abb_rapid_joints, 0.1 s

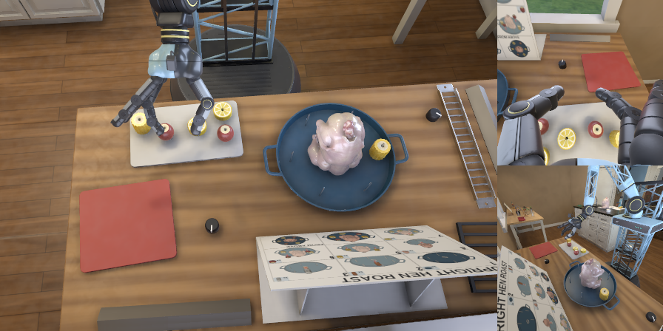R joints 51 35 33 138 -5 -37 68, 669 -176 158, 78 -6 -62, -8 -100 1, 57, tips 0 -41 175, 30 125 157, 0 39 178, -30 125 157. Torso joints 563. Camera 1119 -74 949, -40 6 -92, 8 100 3
MoveAbsJ [51.1,35.0,32.6,138.3,-4.7,-37.1,67.8], vmax, fine, tool0;
g_MoveTo 57.3;
Set_thumb [0.0,-41.4,175.4];
Set_index [30.3,124.6,157.2];
Set_middle [0.0,39.1,178.1];
Set_ring [-30.3,124.6,156.8];
Set_torso [563.0];

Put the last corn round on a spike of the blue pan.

MoveAbsJ [59.7,38.0,34.4,136.9,-18.5,-34.9,68.4], vmax, fine, tool0;
g_MoveTo 57.8;
Set_thumb [0.0,-41.8,175.4];
Set_index [30.3,124.7,157.2];
Set_ring [-30.3,124.3,157.0];
